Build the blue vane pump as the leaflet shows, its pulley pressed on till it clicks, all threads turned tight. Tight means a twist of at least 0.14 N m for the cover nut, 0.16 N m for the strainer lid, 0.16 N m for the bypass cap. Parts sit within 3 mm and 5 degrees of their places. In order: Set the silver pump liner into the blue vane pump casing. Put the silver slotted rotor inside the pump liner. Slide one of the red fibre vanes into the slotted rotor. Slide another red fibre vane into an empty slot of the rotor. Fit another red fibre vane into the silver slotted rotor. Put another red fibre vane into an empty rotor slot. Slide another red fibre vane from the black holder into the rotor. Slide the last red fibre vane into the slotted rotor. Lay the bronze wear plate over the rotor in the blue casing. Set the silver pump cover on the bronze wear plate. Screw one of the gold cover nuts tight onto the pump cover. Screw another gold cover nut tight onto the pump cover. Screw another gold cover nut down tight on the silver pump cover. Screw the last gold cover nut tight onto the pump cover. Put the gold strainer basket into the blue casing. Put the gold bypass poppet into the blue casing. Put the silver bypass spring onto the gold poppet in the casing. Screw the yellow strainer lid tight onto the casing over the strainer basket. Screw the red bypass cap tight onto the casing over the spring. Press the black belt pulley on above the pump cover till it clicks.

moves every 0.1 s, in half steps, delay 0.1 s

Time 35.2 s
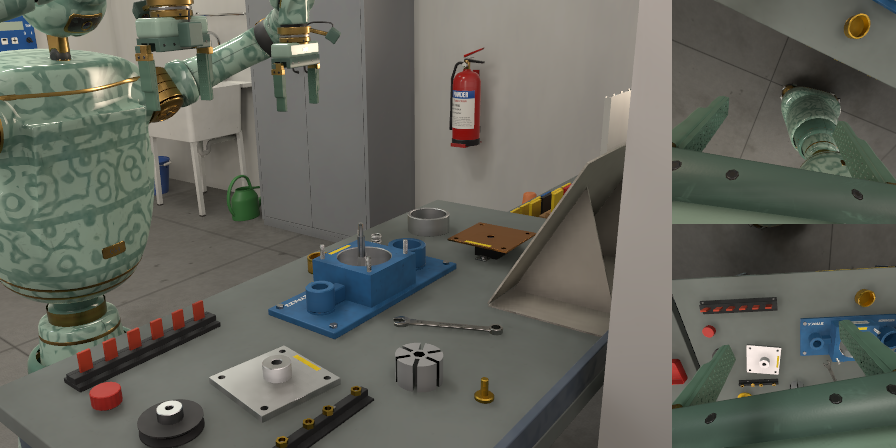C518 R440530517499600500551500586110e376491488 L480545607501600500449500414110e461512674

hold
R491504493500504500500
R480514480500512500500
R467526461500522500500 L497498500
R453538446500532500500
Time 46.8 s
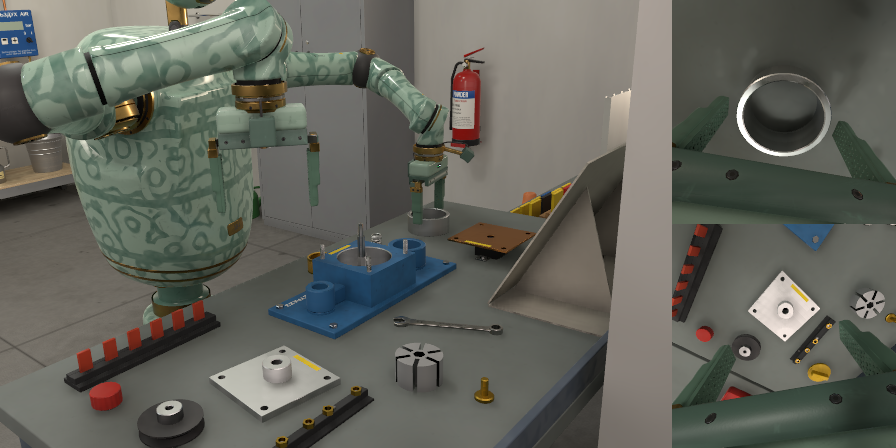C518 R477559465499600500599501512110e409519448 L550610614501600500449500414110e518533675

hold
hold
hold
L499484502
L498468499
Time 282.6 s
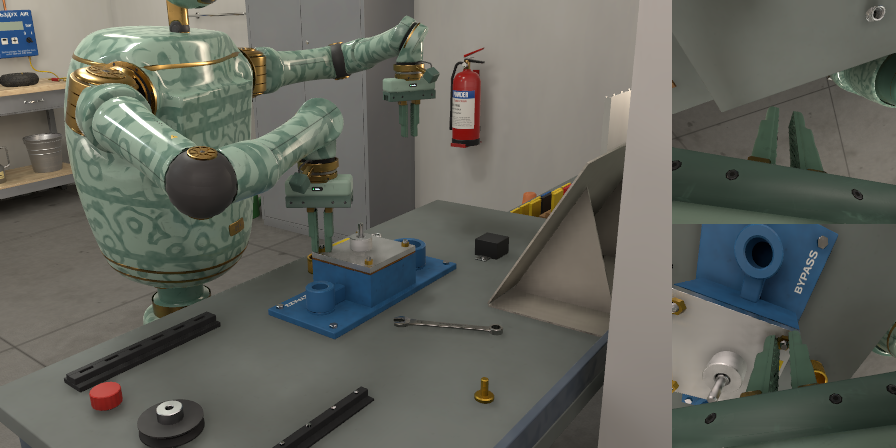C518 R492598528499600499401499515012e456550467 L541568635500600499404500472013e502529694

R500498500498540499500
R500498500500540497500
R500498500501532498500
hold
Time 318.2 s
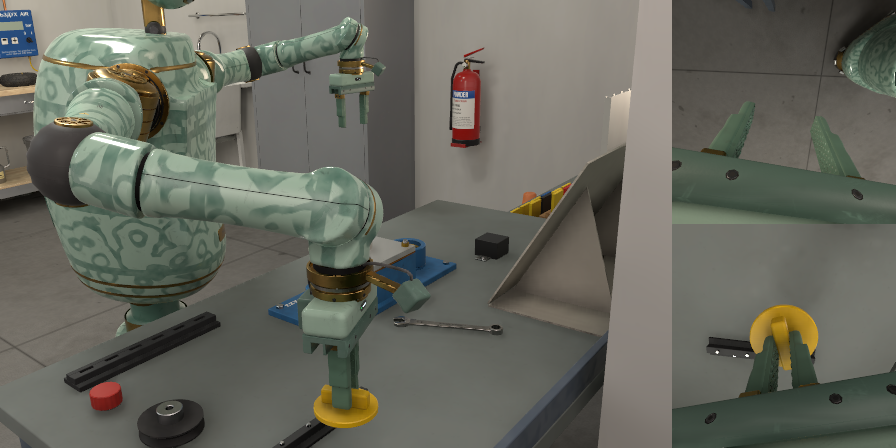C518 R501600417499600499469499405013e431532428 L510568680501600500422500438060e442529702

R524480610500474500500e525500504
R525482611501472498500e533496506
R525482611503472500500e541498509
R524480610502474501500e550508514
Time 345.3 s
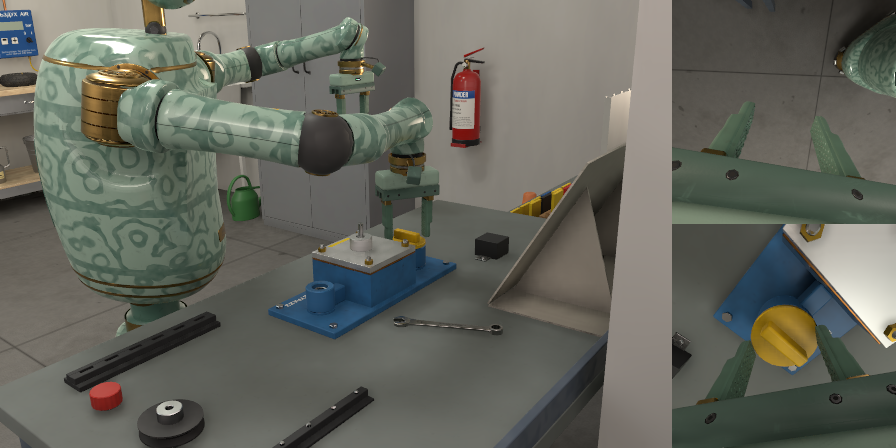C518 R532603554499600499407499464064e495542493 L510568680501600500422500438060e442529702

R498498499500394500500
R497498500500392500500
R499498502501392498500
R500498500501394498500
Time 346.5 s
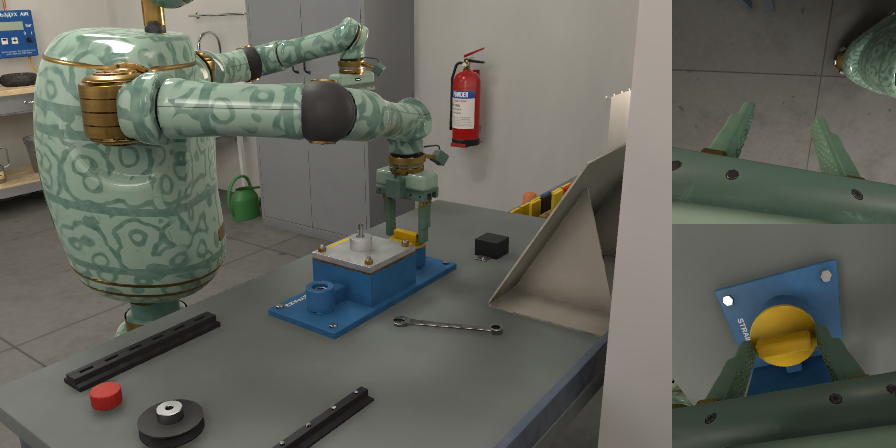C518 R532603554499600499576500434064e496532494 L510568680501600500422500438060e442529702

R500498500500500500460
R500498500500500500460
R500500500500500500460
R500500500500502500490
R500500500500522500490
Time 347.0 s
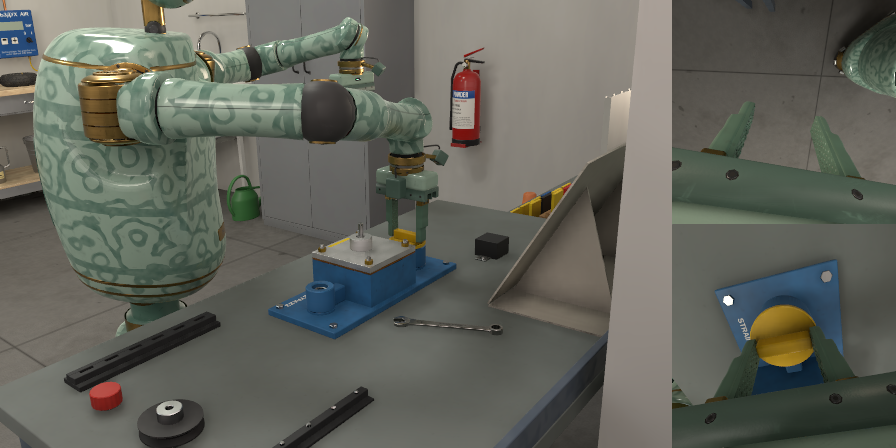C518 R532603554499600499576500435053e496532494 L510568680501600500422500438060e442529702

R500500500500556500490
R500500500500582500500
R500498500500592500500
R500498500500592500500
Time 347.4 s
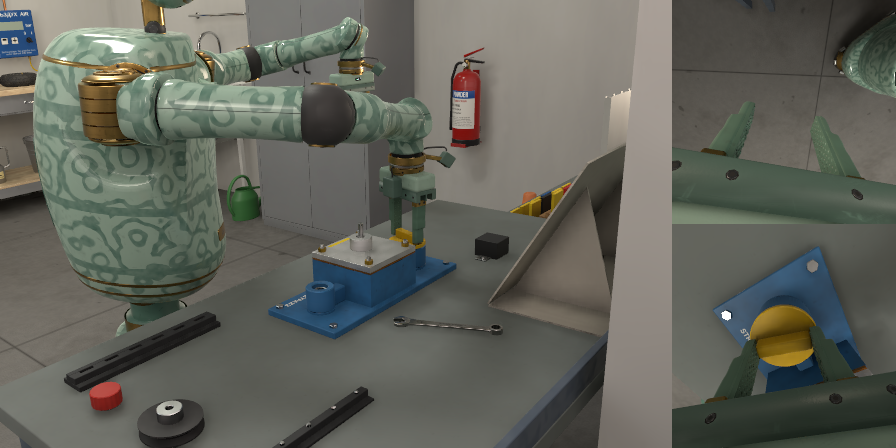C518 R532603554499600499556500417053e496533494 L510568680501600500422500438060e442529702

R500498500500592500500
R500498500500592500500
R500498500499594502500
R500498500499582502500
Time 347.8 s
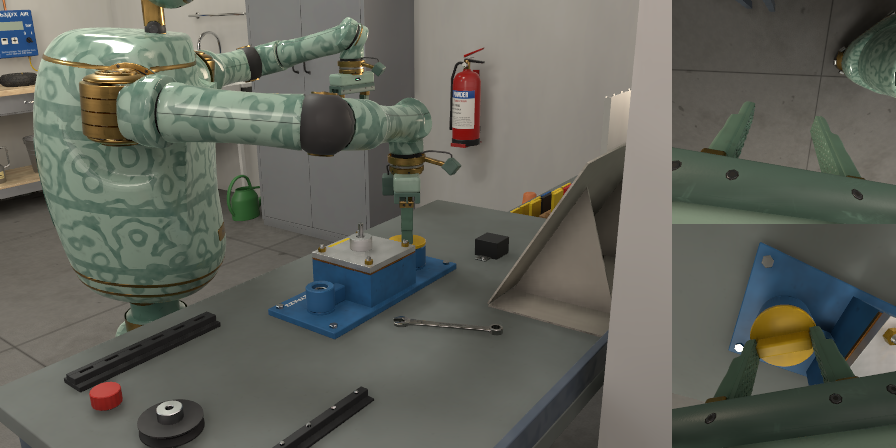C518 R532603554500600500483500401053e496536493 L510568680501600500422500438060e442529702

R500498500499558502500e497518498
R500498500500544500500
R500498500499540502500
R500498500499532502500
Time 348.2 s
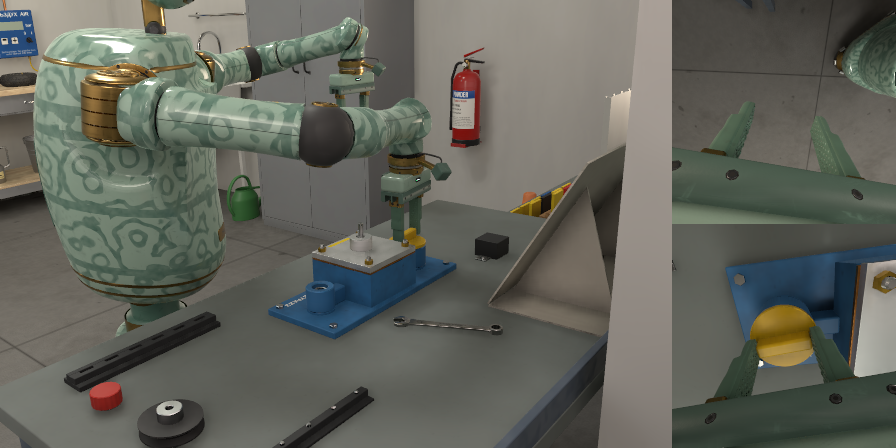C518 R532603554500600500441500420053e496540492 L510568680501600500422500438060e442529702

hold
hold
R499498502502510501500
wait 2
R499498502500510500510
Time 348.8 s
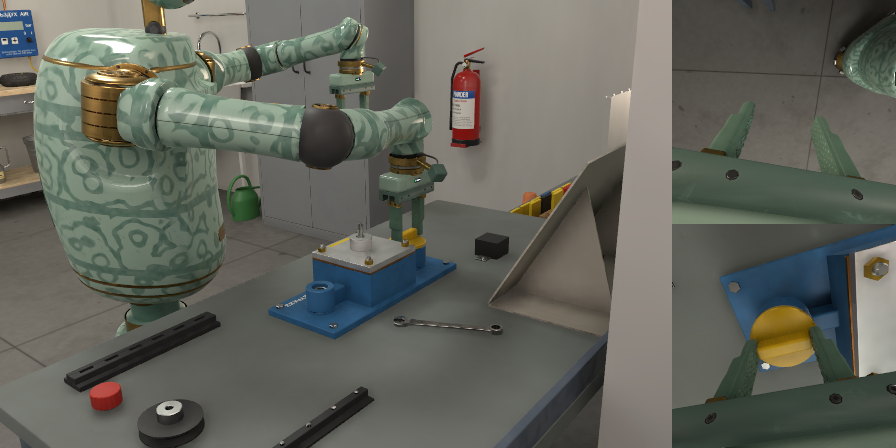C518 R532603554499600499433499426053e496540493 L510568680501600500422500438060e442529702

hold
hold
hold
R498490499
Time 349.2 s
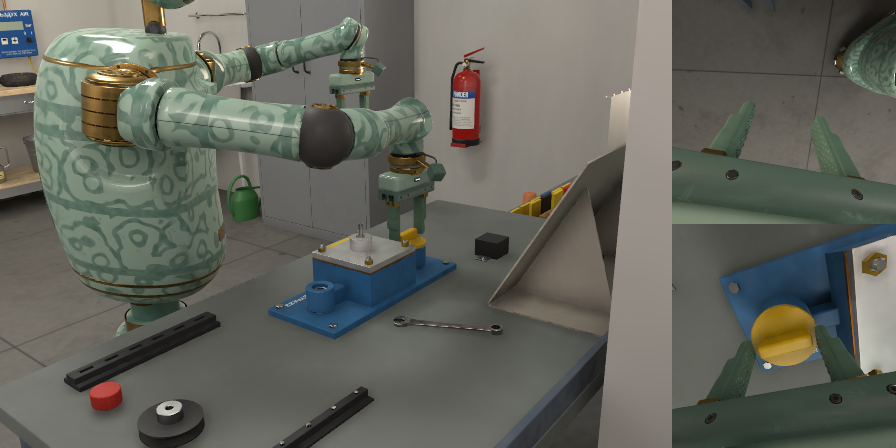C518 R532603554500600499431499428063e496540493 L510568680501600500422500438060e442529702

R498476499500500500500
R500452500500498500500
R500426500500496500500
R498414499500496500500
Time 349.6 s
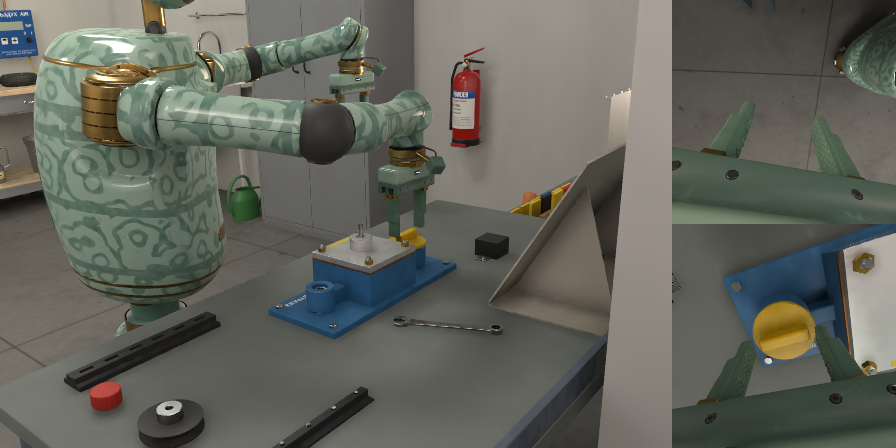C518 R532599554499600499430499429063e496537492 L510568680501600500422500438060e442529702

R498418499500496500500
R498432499500496500500
R501454498
R500474500
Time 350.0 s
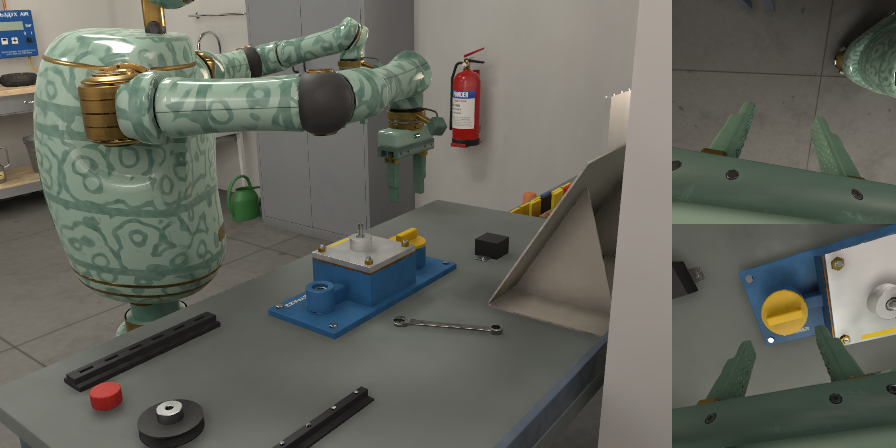C518 R532581554500600500432500426063e496527492 L510568680501600500422500438060e442529702

hold
hold
hold
B499501497
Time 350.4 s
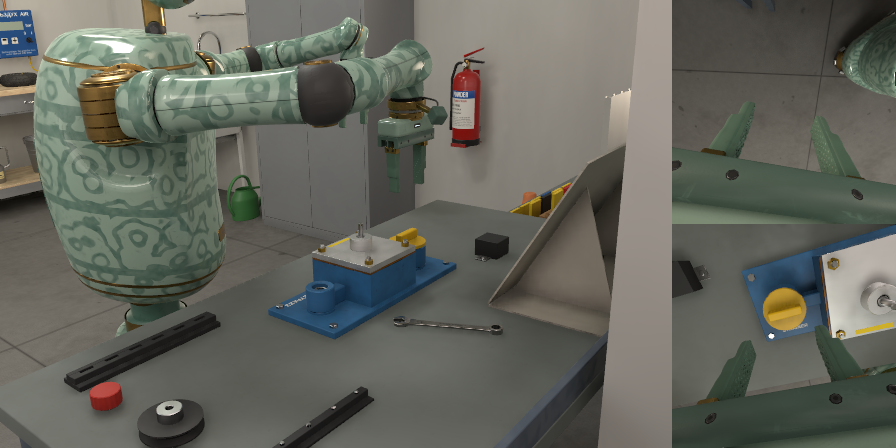C518 R532578554500600500432499426063e496525492 L510568680501600500422500438060e442529702

B496504487
B492509472
B487513457
B484517445
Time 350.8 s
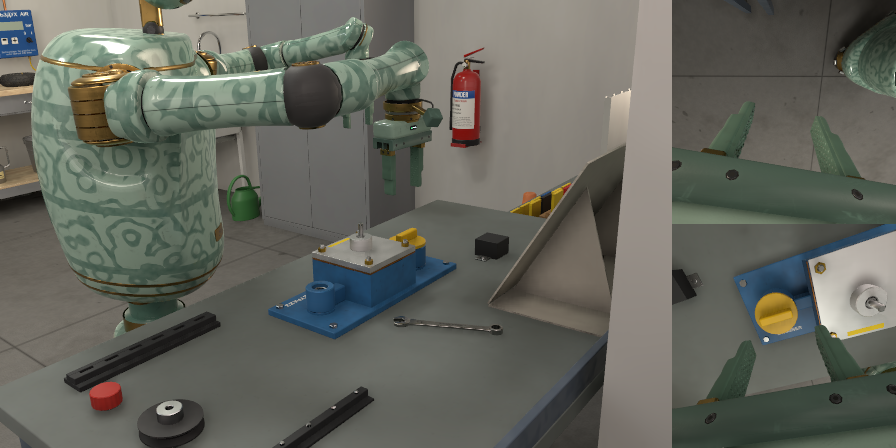C518 R529578549500600500428499430063e492525490 L514568676501600500418500442060e446529702

B482520436
B480523429
B479524426
B479523426
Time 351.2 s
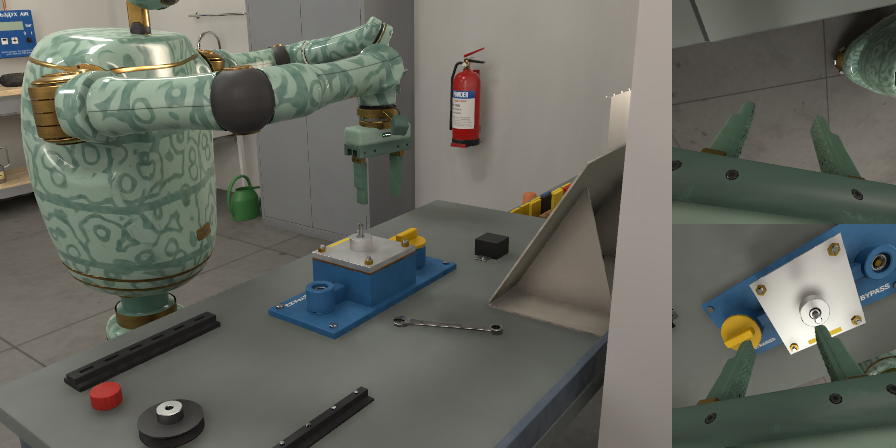C518 R516578534500600500416499445063e469525484 L526568662500600500409500459060e463529700

B480522429
B482520435
B484517445
B487513458
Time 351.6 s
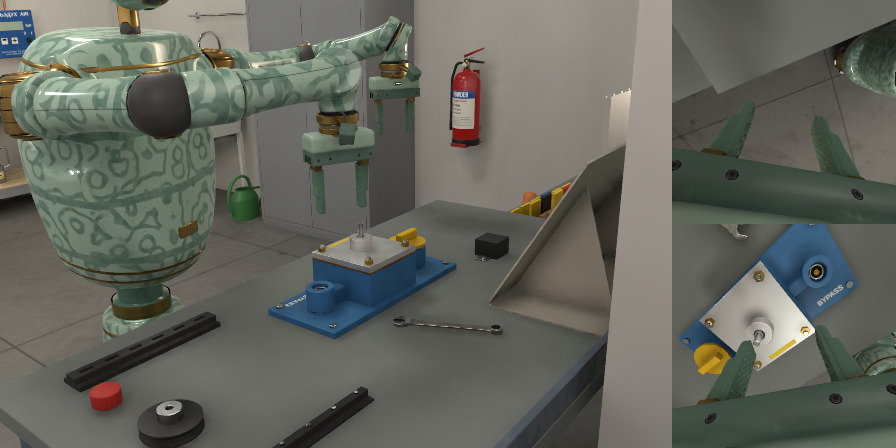C518 R499578522500600500407500463063e443525482 L535568645500600500402500478060e482529695

B491509472
B496504486
hold
hold
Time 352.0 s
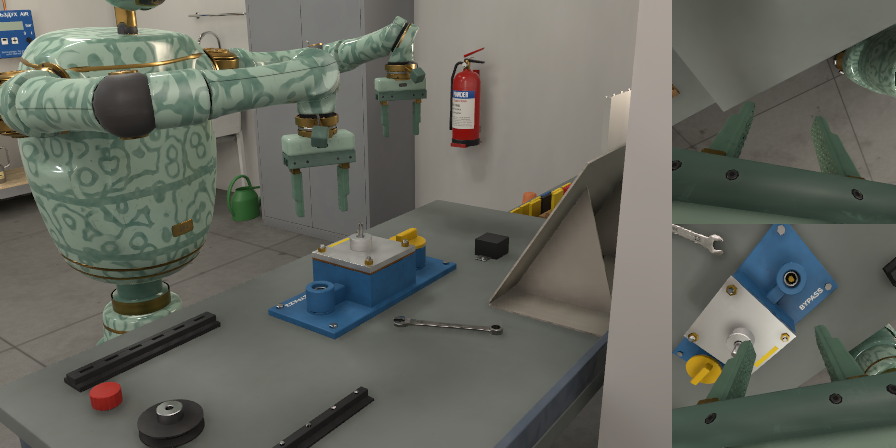C518 R493578519500600500405500470063e431525483 L537568639501600500401500485060e489529691

hold
hold
hold
hold
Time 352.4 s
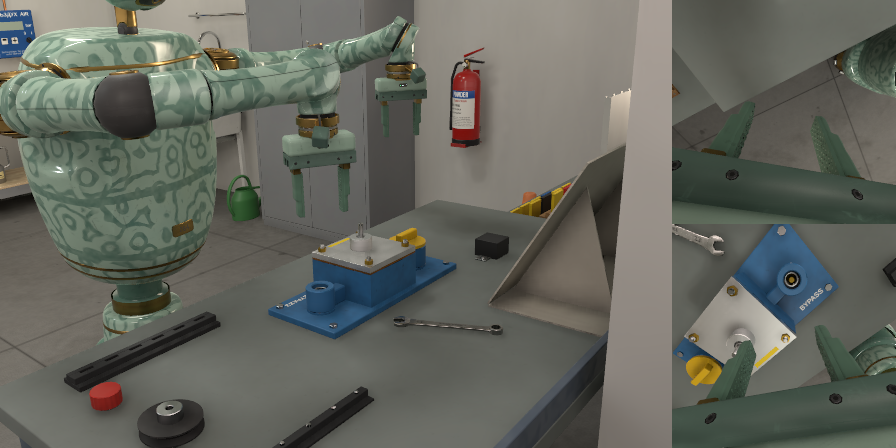C518 R493578519500600500405499470063e431525483 L537568639501600500401500485060e489529691

R500490500
R497482498
R487480490500494500500
R476486479500488500500
R459502458500478500500
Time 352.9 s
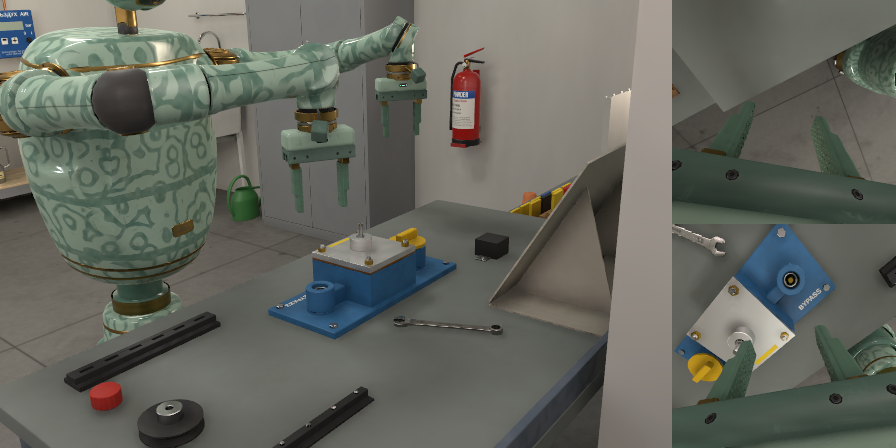C518 R492575518500600500405499468063e430523482 L537568639500600500401500485060e489529691

R444518441500468500494
R435528434500464500500
R435528434500464500500
R436528435500464500500
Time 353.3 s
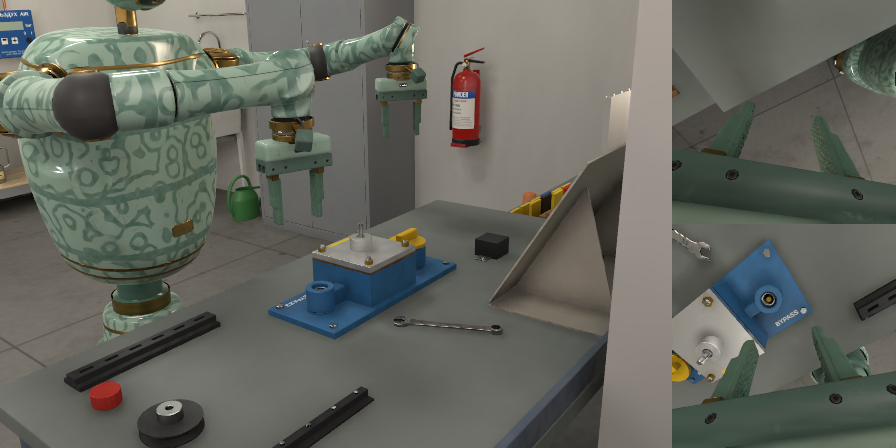C518 R482578507500600500414500449057e419524471 L537568639500600500401500485060e489529691

R435528434499462502500
R434528436499464502500
R435528434500464500500
R436530435500464500500
